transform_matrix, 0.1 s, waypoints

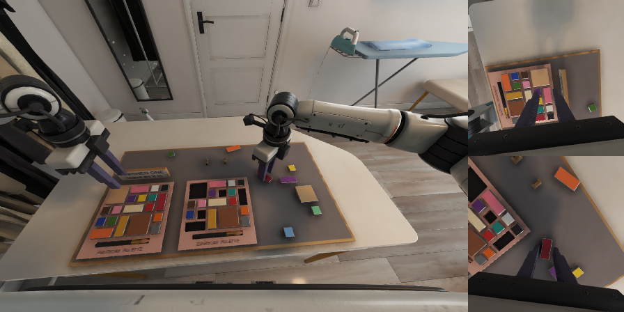R 457 -110 841, 0 0 -100, 74 -68 0, 36. L 395 347 904, 0 0 -100, 100 8 0, 36. Base. Head 0 50. Camera 147 0 1303, 64 0 -77, 0 -100 0
right matrix: 0.677 0.736 -0.001 0.457 0.736 -0.677 -0.001 -0.110 -0.002 0.000 -1.000 0.841; gripper: 0.036
left matrix: -0.081 0.997 0.004 0.395 0.997 0.081 0.000 0.347 0.000 0.004 -1.000 0.904; gripper: 0.036
base: 0.000 0.000 0.000
head: 0.001 0.871

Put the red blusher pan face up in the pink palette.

right matrix: 0.688 0.726 -0.002 0.457 0.726 -0.688 -0.001 -0.110 -0.002 -0.001 -1.000 0.834
left matrix: -0.081 0.997 -0.006 0.395 0.997 0.081 0.001 0.347 0.001 -0.005 -1.000 0.904
head: -0.003 0.865
